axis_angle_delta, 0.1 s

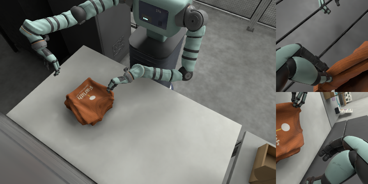R 671 -242 295, 41 4 -91, -2 100 4, 46, tips 13 10 104, 18 69 105, 3 69 105. L 536 -15 132, 68 -29 -67, -62 26 -74, 1, tips 13 -31 106, 18 -44 106, 2 -45 107. Base. Camera 948 412 1028, -46 -27 -85, -52 85 2

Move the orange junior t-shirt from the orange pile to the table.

right position: 0.0 0.0 0.0; gripper: 4.6; thumb: 0.0 -0.1 0.0; index: 0.0 0.0 0.0; middle: 0.0 0.0 0.0
left position: 0.2 2.0 1.4; rotation: 0.32 0.38 0.87 1.2; gripper: 0.0; thumb: 0.6 -4.3 -2.6; index: -0.4 2.9 -1.7; middle: 0.3 1.7 -1.1
base: 0.0 0.0 0.0
